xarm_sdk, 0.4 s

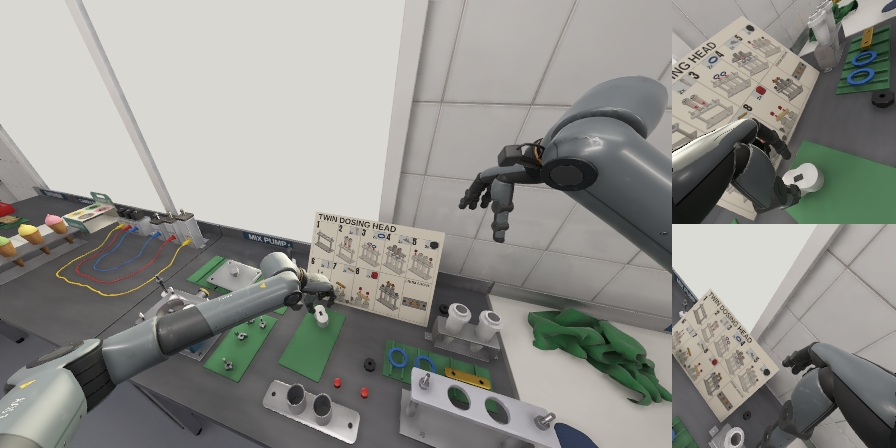R 531 -276 423, 0 0 -100, 100 0 0, 96, tips 17 -13 122, 29 106 123, 6 107 125, -18 107 121. L 577 66 68, -1 0 -100, -59 81 1, 22, tips 17 -20 123, 26 -72 125, 6 -44 75, -13 -40 67. Base. Camera 139 3 659, 83 3 -55, 4 -100 0
right.set_servo_cartesian([530.6, -275.8, 423.4, 180.0, 0.0, 90.0])
right.set_gripper_position(850)
right.move_thumb(16.8, -12.7, 121.9)
right.move_index(29.1, 106.0, 123.5)
right.move_middle(5.6, 107.0, 124.6)
right.move_ring(-18.0, 106.8, 121.1)
left.set_servo_cartesian([576.9, 66.2, 68.2, 179.6, -0.1, -144.0])
left.set_gripper_position(191)
left.move_thumb(17.0, -20.0, 123.5)
left.move_index(25.8, -72.4, 125.2)
left.move_middle(5.6, -43.7, 75.1)
left.move_ring(-13.1, -40.0, 66.8)
base.move(0.0, 0.0, 0.0)

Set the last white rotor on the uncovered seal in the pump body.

right.set_servo_cartesian([530.6, -275.8, 423.3, 180.0, 0.0, 90.0])
left.set_servo_cartesian([578.0, 67.2, 53.4, 179.7, 0.0, -144.0])
left.set_gripper_position(244)
left.move_thumb(17.0, -16.0, 123.5)
left.move_index(26.8, -77.4, 125.2)
left.move_middle(5.6, -43.7, 75.2)
left.move_ring(-13.3, -39.9, 66.0)
